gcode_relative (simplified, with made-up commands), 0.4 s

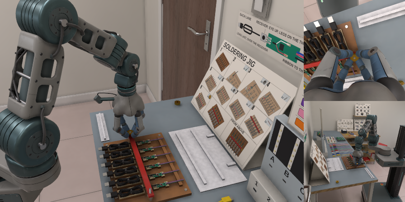R 425 162 855, 1 0 -100, 75 66 0, 18, tips 0 -18 157, 19 0 157, 0 19 157, -18 0 157. Base. Camera 454 -601 1459, 5 84 -53, 100 -7 -2

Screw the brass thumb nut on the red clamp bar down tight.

G91 G1 X-0.1 Y-0.3 Z-0.3 A-0.2 B0.1 C-49.1 S3.0
